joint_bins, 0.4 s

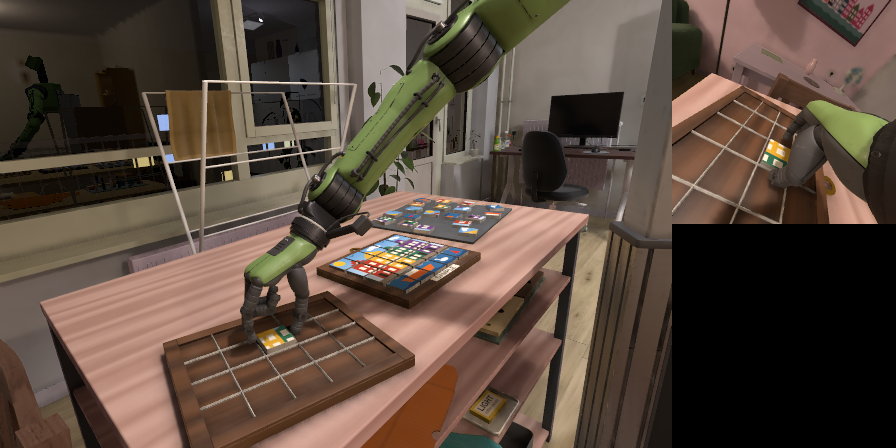R joints -25 51 39 15 82, 203 -692 36, 20 -4 -98, 69 -71 17, 34, tips 14 13 124, 15 80 125, 6 44 74, -10 40 66. Torso joints 932. Base. Camera 646 -475 335, -93 -24 -29, -24 97 -5

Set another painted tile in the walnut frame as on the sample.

108 140 149 123 147 92 128 128 128 128 128 128 128 128 128 128 128 128 128 128 128 128
